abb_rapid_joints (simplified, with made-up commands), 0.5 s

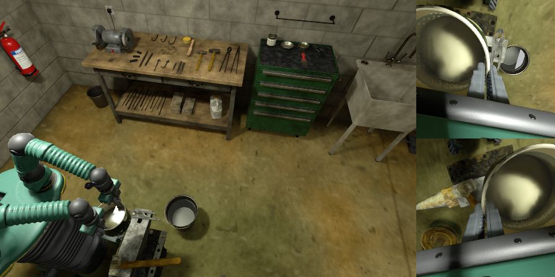R joints -28 33 2 78 -2 69 31, 499 51 342, 0 -1 -100, 0 100 -1, 7. L joints 1 21 3 97 -1 62 1, 499 194 341, -1 0 -100, 1 100 0, 6. Torso joints 653. Base. Camera 1051 -151 1467, -14 60 -79, 97 24 1
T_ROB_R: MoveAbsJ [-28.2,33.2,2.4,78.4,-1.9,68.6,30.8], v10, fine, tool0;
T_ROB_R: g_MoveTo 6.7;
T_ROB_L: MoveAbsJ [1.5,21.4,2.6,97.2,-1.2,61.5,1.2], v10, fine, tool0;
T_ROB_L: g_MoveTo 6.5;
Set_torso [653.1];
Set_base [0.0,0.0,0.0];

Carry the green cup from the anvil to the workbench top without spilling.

T_ROB_R: MoveAbsJ [-27.9,31.5,2.6,78.4,-1.4,69.8,30.6], v30, fine, tool0;
T_ROB_R: g_MoveTo 0.0;
T_ROB_L: MoveAbsJ [1.9,19.8,2.5,96.8,-0.9,63.3,0.9], v30, fine, tool0;
T_ROB_L: g_MoveTo 0.1;
